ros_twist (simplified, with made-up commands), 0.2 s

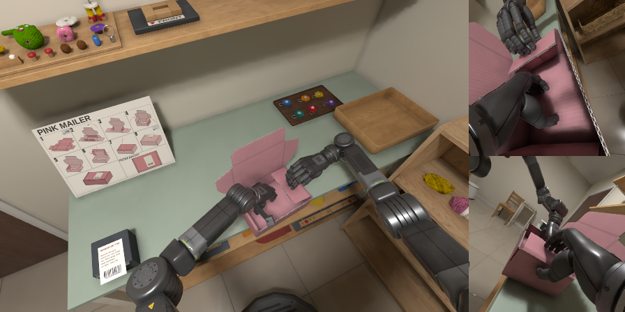R 505 -176 899, -13 59 -80, -18 78 60, 52, tips 15 13 124, 21 80 125, 4 80 126, -12 79 121, -28 82 110. L 493 -44 837, 1 0 -100, -46 89 -1, 61, tips 16 -9 124, 21 -84 125, 4 -84 125, -12 -85 122, -28 -87 109. Base. Camera 169 130 1640, 58 -13 -80, -28 -96 -4

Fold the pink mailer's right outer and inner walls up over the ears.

right_twist: {linear: {x: 0.003, y: 0.017, z: -0.070}, angular: {x: -0.69, y: -0.12, z: 0.00}}
right_gripper: {position: 0.051}
right_thumb: {thumb_x: 0.000, thumb_y: 0.000, thumb_z: 0.000}
right_index: {index_x: 0.000, index_y: 0.000, index_z: 0.000}
right_middle: {middle_x: 0.001, middle_y: -0.005, middle_z: -0.001}
right_ring: {ring_x: 0.000, ring_y: 0.000, ring_z: 0.000}
right_little: {little_x: 0.000, little_y: 0.000, little_z: 0.000}
left_twist: {linear: {x: 0.000, y: 0.000, z: 0.000}, angular: {x: 0.00, y: 0.00, z: 0.00}}
left_gripper: {position: 0.060}
left_thumb: {thumb_x: 0.000, thumb_y: 0.000, thumb_z: 0.000}
left_index: {index_x: 0.000, index_y: 0.000, index_z: 0.000}
left_middle: {middle_x: 0.000, middle_y: 0.000, middle_z: 0.000}
left_ring: {ring_x: 0.000, ring_y: 0.000, ring_z: 0.000}
left_little: {little_x: 0.000, little_y: 0.000, little_z: 0.000}
cmd_vel: {linear: {x: 0.000, y: 0.000}, angular: {z: 0.00}}
